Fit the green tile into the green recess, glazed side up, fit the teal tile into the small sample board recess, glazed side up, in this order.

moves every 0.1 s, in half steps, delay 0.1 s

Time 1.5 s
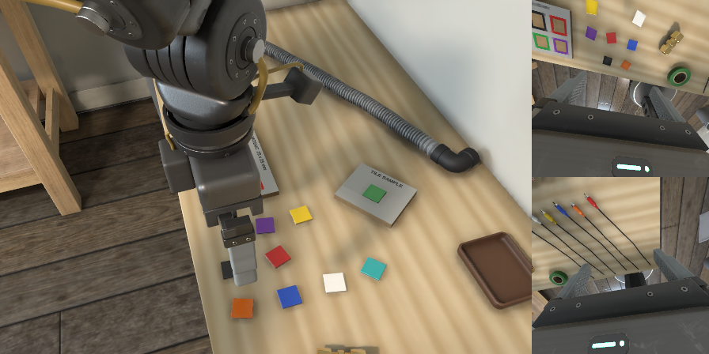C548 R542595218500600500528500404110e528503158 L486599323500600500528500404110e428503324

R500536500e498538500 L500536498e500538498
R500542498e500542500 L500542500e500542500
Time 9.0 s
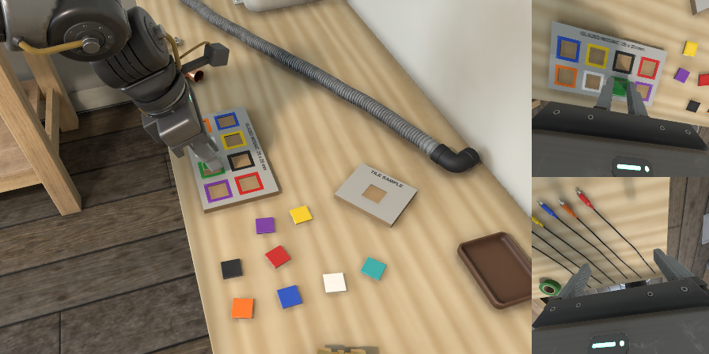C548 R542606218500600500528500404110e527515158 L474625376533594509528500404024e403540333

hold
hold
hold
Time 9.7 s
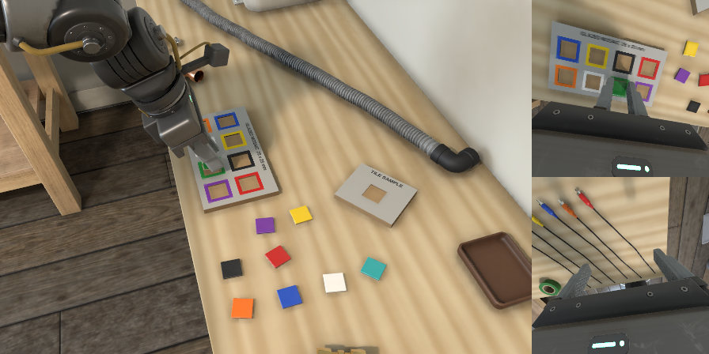C548 R542606218500600500528500404110e527515158 L474626376533594509528500404024e403540334

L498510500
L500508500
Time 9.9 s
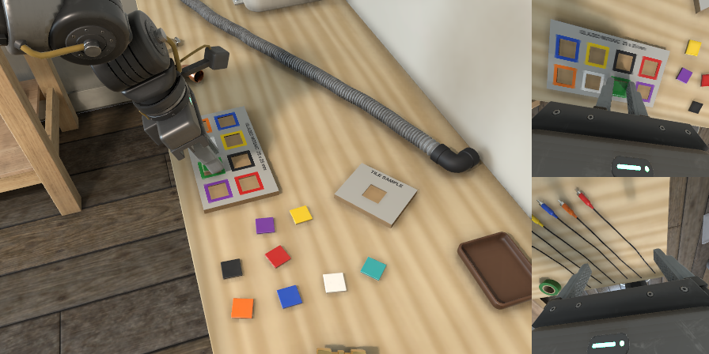C548 R542606218500600500528500404110e527515158 L474627376533594509528500404024e403541334

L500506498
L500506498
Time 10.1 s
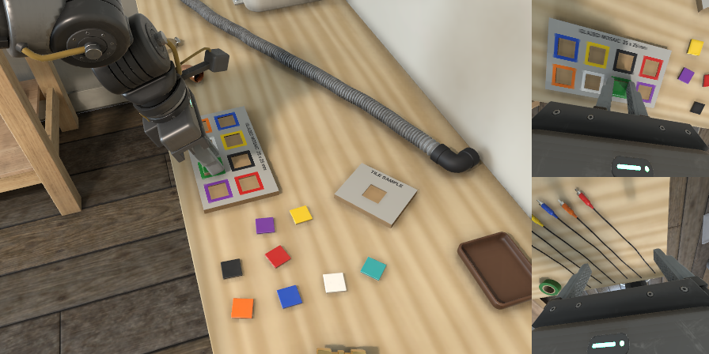C548 R542606218500600500528500404110e527515158 L474628376533594509528500404024e403542334

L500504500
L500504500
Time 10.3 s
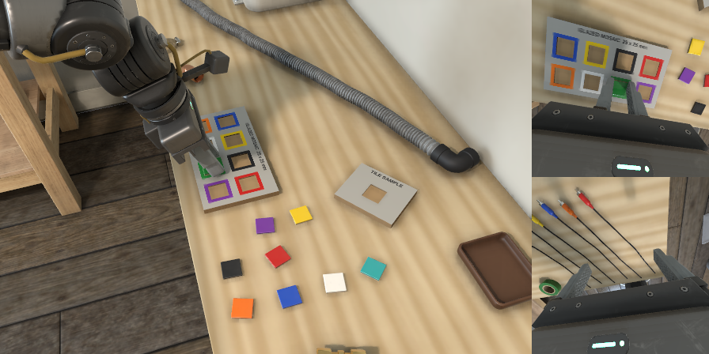C548 R542606218500600500528500404110e527515158 L474628376533594509528500404024e403542334

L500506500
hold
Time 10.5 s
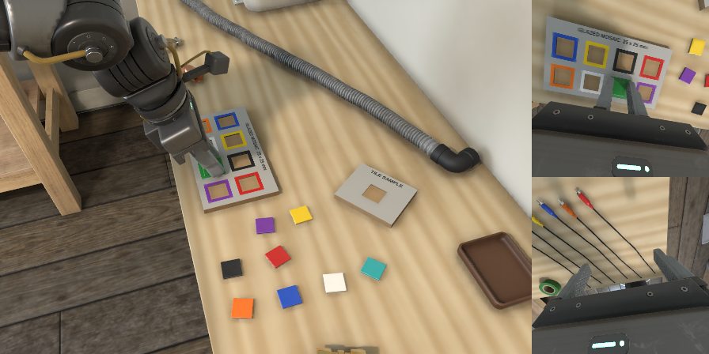C548 R542606217500600500528500404110e527515158 L474628376533594510528500404024e403542334

L500500500
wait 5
L500500500500500500510
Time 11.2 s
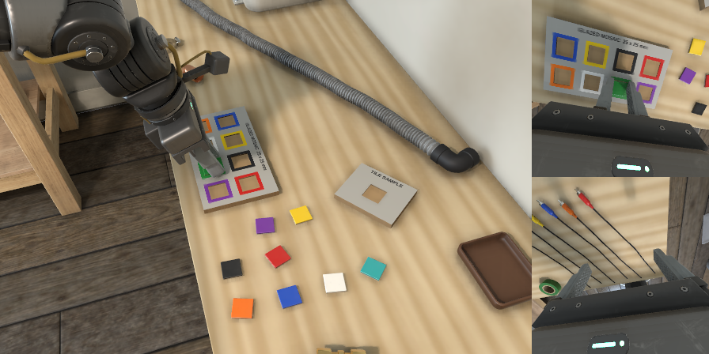C548 R542606218500600500528500404110e527515158 L474628376533594509528500404024e403542334

hold
hold
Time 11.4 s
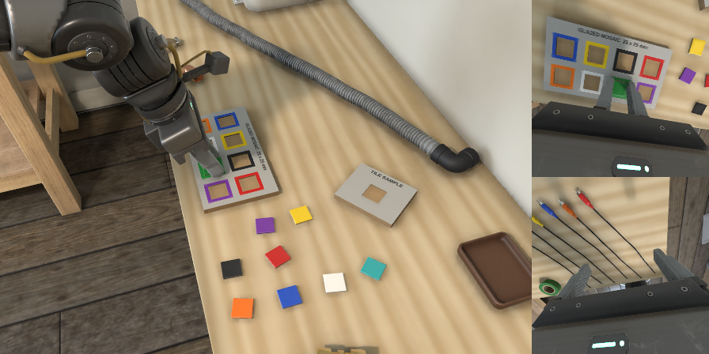C548 R542606218500600500528500404110e527515158 L474628376533594509528500404034e403542334

hold
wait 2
L500488498
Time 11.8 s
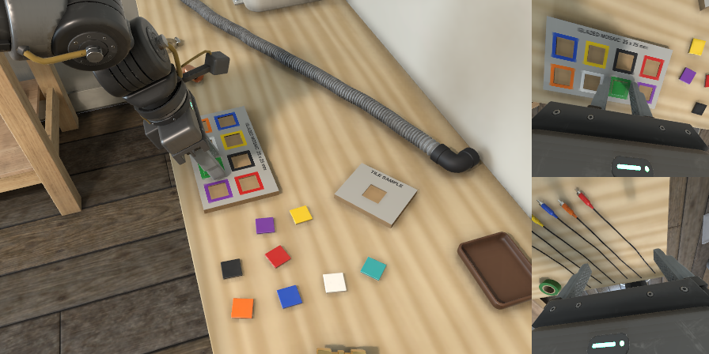C548 R542606218500600500528500404110e527515158 L474628376533594509528500404034e403542334

L504476496500502500500
L521464483500514500500
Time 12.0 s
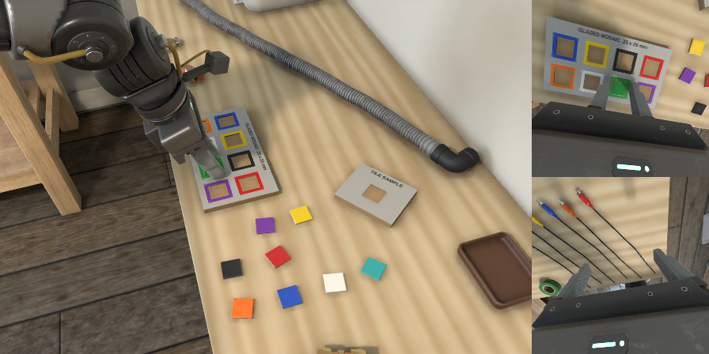C548 R542606218500600500528500404110e527515158 L474626376533594509527500404034e403541334

L541462465500528500500
L562470448500534500500
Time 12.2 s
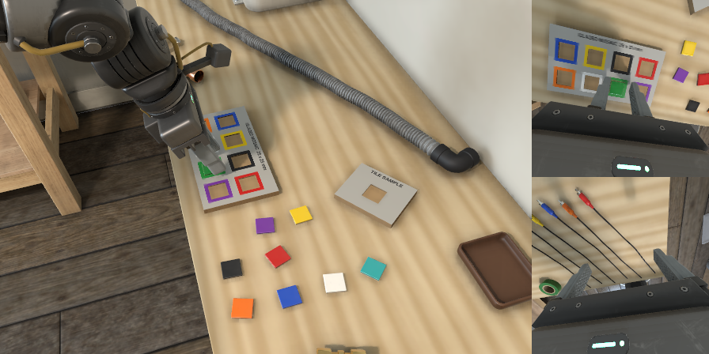C548 R542606218500600500528500404110e527515158 L477623373534594507521500402034e405538333

L579482435500534500500
L587490428500534500500
